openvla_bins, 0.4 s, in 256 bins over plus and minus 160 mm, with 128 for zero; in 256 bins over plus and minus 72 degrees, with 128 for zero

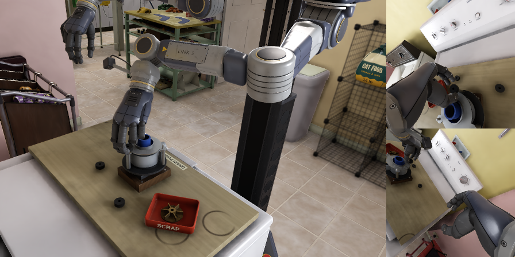R -333 -222 936, -7 87 49, -30 45 -84, 46, tips 15 17 124, 23 77 125, 6 77 125, -10 40 66, -22 39 59. L -164 39 758, -8 87 49, 26 -46 85, 29, tips 15 -25 124, 24 -69 125, 6 -68 125, -10 -40 66, -22 -40 59. Base. Camera 567, 7 -87 -49

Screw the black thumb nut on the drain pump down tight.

128 128 128 128 128 128 122 128 128 128 128 128 128 128 128 128 128 128 128 128 128 128 128 129 129 132 83 102 76 128 128 128 128 128 128 128 128 128 128 128 128 129 129 129 128 128 128
